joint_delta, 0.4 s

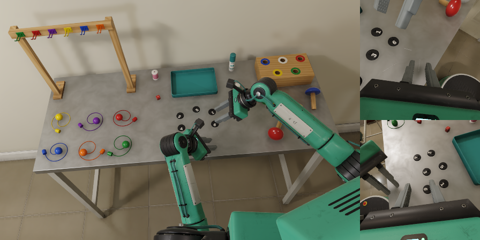R joints 49 2 -52 73 -113 71 -43, 631 161 94, 0 69 -73, 100 1 0, 43. L joints 6 -7 15 114 35 -99 120, 534 189 38, 40 -59 -71, -83 -55 -1, 26. Torso joints 664. Camera 1 202 1039, 54 9 -84, 6 -100 -7

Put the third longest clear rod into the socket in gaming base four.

L497498498496495506499483
